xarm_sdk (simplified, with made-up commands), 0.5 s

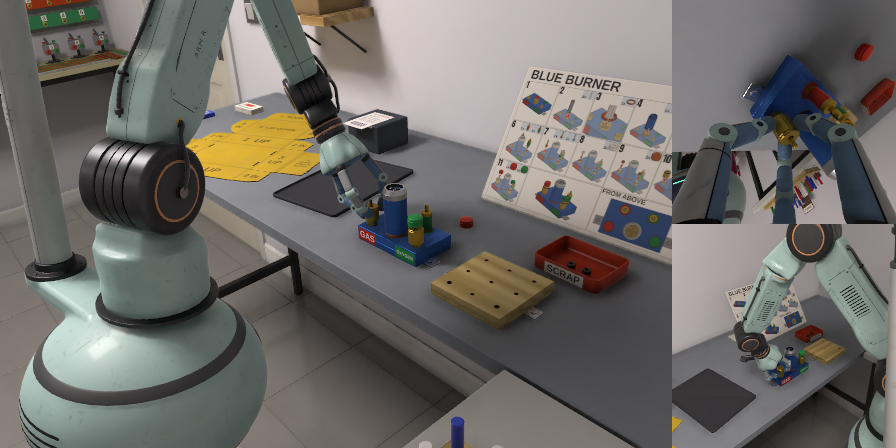R 379 -42 921, -4 -55 -84, -4 -84 55, 24, tips 0 -19 146, 18 10 147, -17 11 147. Base. Camera -367 -664 1404, 64 61 -46, 65 -75 -9
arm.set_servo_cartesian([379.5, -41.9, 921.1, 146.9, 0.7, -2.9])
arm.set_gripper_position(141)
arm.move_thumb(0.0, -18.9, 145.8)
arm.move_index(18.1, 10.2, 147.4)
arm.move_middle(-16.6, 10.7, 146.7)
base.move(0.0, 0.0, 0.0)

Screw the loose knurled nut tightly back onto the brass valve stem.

arm.set_servo_cartesian([379.9, -44.3, 919.4, 148.8, -12.6, -23.8])
arm.set_gripper_position(50)
arm.move_thumb(0.0, -12.8, 144.1)
arm.move_index(6.7, 6.9, 143.2)
arm.move_middle(-8.3, 2.7, 141.9)
base.move(0.1, -0.1, 0.0)
